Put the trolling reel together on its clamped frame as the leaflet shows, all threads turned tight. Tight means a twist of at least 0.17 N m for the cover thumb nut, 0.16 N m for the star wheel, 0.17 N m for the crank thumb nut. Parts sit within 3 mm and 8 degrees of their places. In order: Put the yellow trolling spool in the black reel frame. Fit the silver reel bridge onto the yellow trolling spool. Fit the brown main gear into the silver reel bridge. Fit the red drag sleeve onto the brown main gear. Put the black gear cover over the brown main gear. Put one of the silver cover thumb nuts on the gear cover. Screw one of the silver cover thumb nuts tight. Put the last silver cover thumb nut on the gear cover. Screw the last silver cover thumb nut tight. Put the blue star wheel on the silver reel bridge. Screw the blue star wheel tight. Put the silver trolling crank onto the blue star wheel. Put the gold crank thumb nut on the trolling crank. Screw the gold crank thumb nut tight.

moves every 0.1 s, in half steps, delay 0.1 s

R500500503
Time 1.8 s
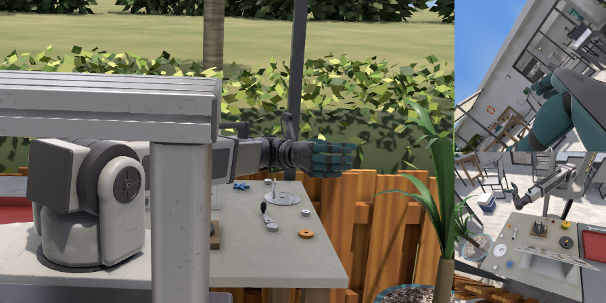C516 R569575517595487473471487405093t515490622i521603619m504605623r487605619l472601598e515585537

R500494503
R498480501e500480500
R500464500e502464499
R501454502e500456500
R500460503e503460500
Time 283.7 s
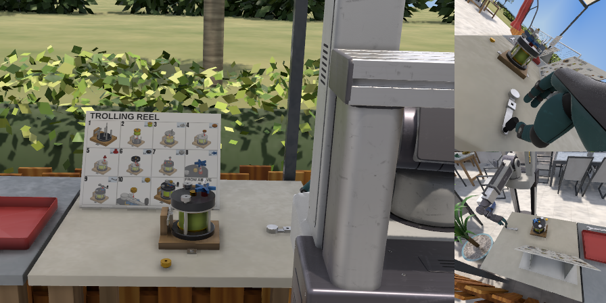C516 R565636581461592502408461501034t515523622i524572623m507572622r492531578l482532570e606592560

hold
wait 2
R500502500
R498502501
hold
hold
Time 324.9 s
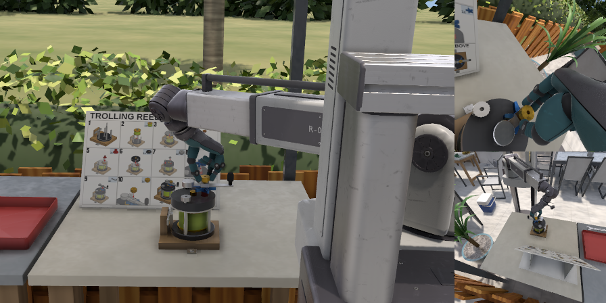C516 R491609566499600501593501538019t512529622i524563623m506563622r492528566l483531557e485557534

R501498502499452498500i500502500m500500499
R500500500500410500500t501496500i500506500m500503500
R500500500500394500500t501495500i500507500m500506501r500500503l500499504
R500498500502390499500t502497500i500506500m501506501r500501506l499500504
R500498500503390500500i500503500l499501509
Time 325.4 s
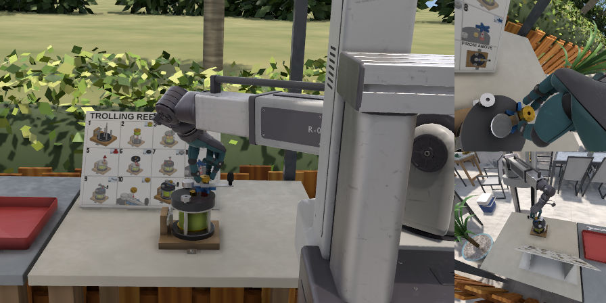C516 R490609566500600499566500575028t513525622i523569624m506567622r492528567l483531558e493557526

R502500499501390502500r499502507
R503500500501392502500i500499499r499502506l500502507
R503498500501392502500r499501503l500500504
R503498500501392502500r500501502l500501504
R504498502501394502500l500500502
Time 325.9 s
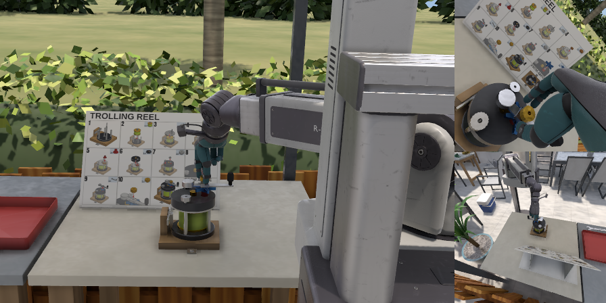C516 R490609565502600500469501595032t515524622i523571623m507571623r491531577l482532568e518557521

R504498505500396503500l500501502
R502498506500396503500
R503498503500394503500
R503498503498392501500t500502500i500499500m500499500
R501500504498390501500t500505500i500496500m500496500
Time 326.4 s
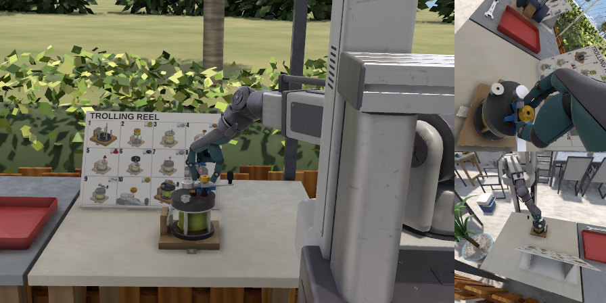C516 R490609565501600502403500526032t515524622i523571623m507571623r491532578l482532570e530557539

R501500504497388500500t500505500
R503500503497390500500t500505500i500496500m500496500
R503498503497406500500t500499500i500496500m500496500
R503498503497482500500t500499500i500496500m500496500
R501498502497562500500t500502499i501500500m500501500
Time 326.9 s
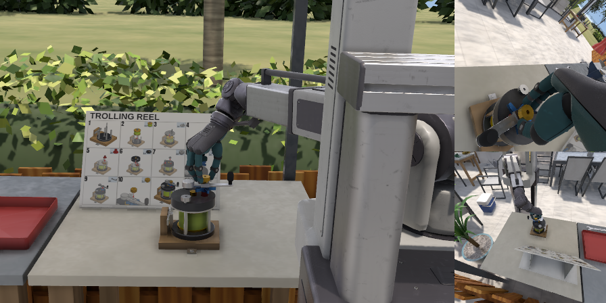C516 R490609566499600503425501433023t515528622i523565623m507566623r491532578l482532570e521557563

R503498500497600500500t501515495i499494498m499496498r500499498l501500499
R501498502497610503500t503527490i498488497m499490496r500499496l501499496
R500500500500610503500t505532485i498484495m499485494l502499496
R500498500501610502500t505532485m500488495r500499496l502499496
R498498501501608502500t506531486r500499496l502500496
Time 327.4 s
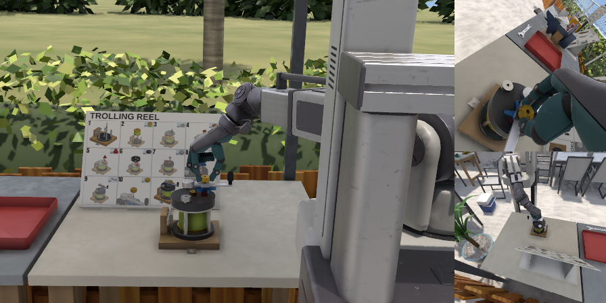C516 R491609566501600501400501509016t514531621i524562623m506562621r492531575l482532567e530557544

R498498501503608503500t506529487i497487496r500499496l501499496
R498498501503608503500t506526489i497489497m499490496r500499496l501499496
R498498501501604502500t506521492i497492498m499493497r500499496l500499496
R497498503501604502500t506518493i498493498m499494497r500499496
R498498504501608502500t506516495m500495498r500499496l500500498
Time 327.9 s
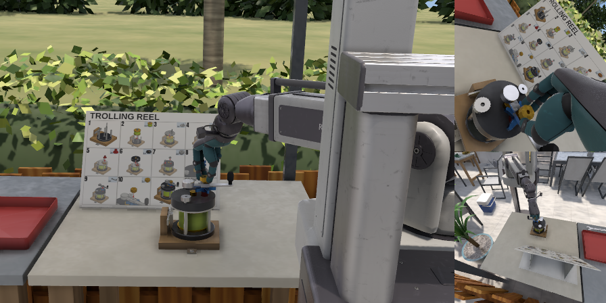C516 R491609566501600500454500589016t513531621i524562623m506562622r492529570l484530560e522557523

R498498504501610502500t506514495i499494498r500500496l500501498
R498498507500610500500r500500496
R498498507500610500500t505517494i499492498m500494498
R500498506500610500500t504516495
R501498507499610498500t502506498i500498499m500498499r500501500
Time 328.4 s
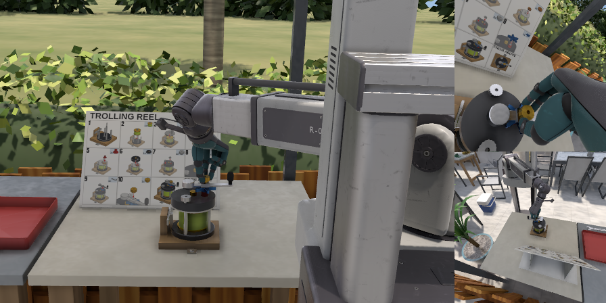C516 R491609566499600500543501590017t514531621i523563622m506563622r492529565l483531557e498557523

R501498507499604498500t501500500i500501500m500501500r500500501
R501498507499572498500t501500500
R501498504499532498500t501500500i500502500m500501500
Rt501500499i500502500
Rt501498499i500503500m500502499
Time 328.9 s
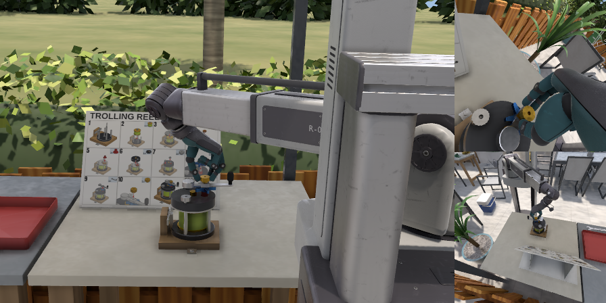C516 R491609566499600500596501528021t513528622i524564622m506565622r492529566l483531557e484557537

R503500503500502500500t501496499i500504500m500504499
Ri500502500
Rt501497501i500502501m500503501r500500503l500500502
R501500502500494500500t501499501i500502501r500500505l499500508
R501500502500458500500i500502500m500501501r499502509l499500506
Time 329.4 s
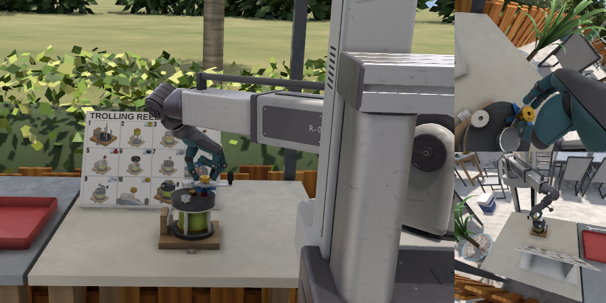C516 R491609566500600500596500527029t514524621i524568623m506569622r492528567l483531557e483557538

R500500500500416500500i500502500m500501501r499501504l500500505
R502498499500396500500r499502505l500501506
R502498499502390499500l500501506
R502498499502388499500l500501502
R502498499501392502500r500501501l500501502
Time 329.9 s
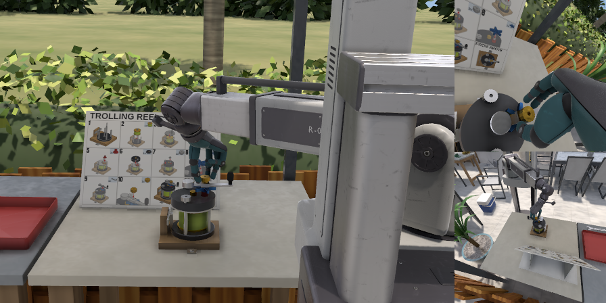C516 R490609566500600499554500584032t515524622i524571623m506571623r491531577l482531568e497557524

R502498499501392502500l500501502
R503498500501390502500
R503498500501392502500l500500502
R504498502501396504500
R503498503500396503500
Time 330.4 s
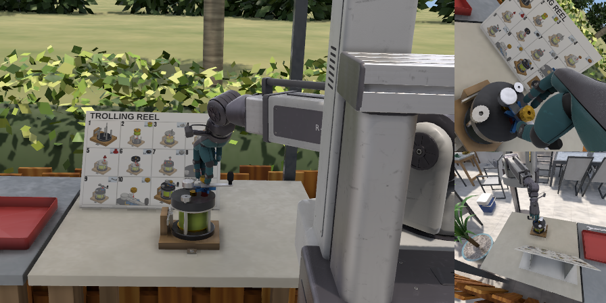C516 R490609565502600500455501590032t515524622i524571623m506571623r491532578l482532570e521557523

R504498505500392503500
R503498503500390503500
R501500502500390503500t500501500i500499500m500498500
R501500502498390501500t500504500i500496500m500495500
R503500503497390500500t500505500i500495500m500494500
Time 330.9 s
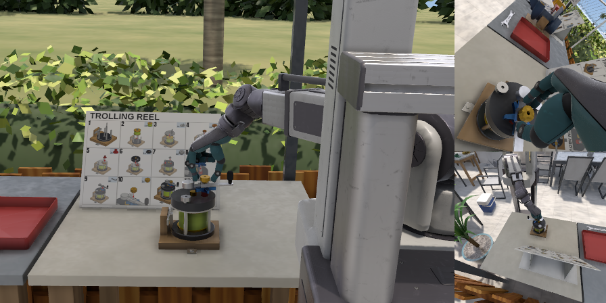C516 R490609565501600502402501520031t515524622i524570623m506571623r491532578l482532570e530557543

R503498503497390500500i500495500m500494500
R503498503497396500500t500499500m500498500
R500498503497462500500t501507498i500497499m500497498r500499498l501500500
R500498503497550500500t502517494i499493498m500493496r500499496l501500497
R504498499498596501500t503527489i498488496m500488494l502499496
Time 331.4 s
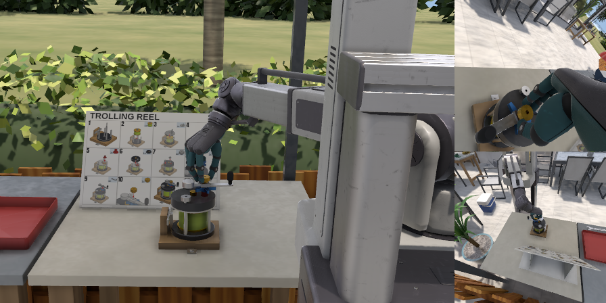C516 R490609566499600502426501432022t515527622i523564623m506564623r491532578l482532570e521557564

R504498499498608501500t504530486i498485495m499487494r500499496l502499496
R502498499498610501500r500499496l502499496
R500498500501610502500t506528487r500499496l501499496
R500498500501608502500t507527488i497487496m500488495r500499496l501499496
R500498500501608502500t507525489i497488496m501489495r500499496l501500497
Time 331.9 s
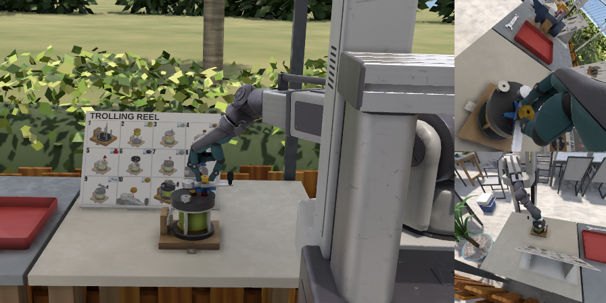C516 R491609566501600500401501515015t512531621i524562622m505561621r491530573l484531564e530557541

R500498500501606502500t507522491i498489497m501490496r500499496l501500497
R499498498503604500500t505519492i499490497m500492496r500499496
R497498500503604500500t505517494i499491498m499493497r500499496l500500498
R498498501503606500500t505516494r500500496l500501499
R497498503500608500500t505518493i498490497m500491496r500500496l500501499
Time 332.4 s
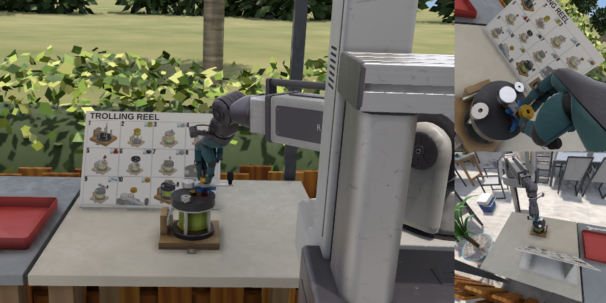C516 R491609566500600499460501592016t514531621i524563622m506562621r492529568l484530559e519557522

R498498504500608500500
R498498504502610499500t505522492i498487497m500488496r500500497
R500498506500610497500t505521492i498488497m500489496
R500498506499610498500t502510497i499495499m500495498r500500499
R501500504499608498500t500501500i500501500m500501500r500500501
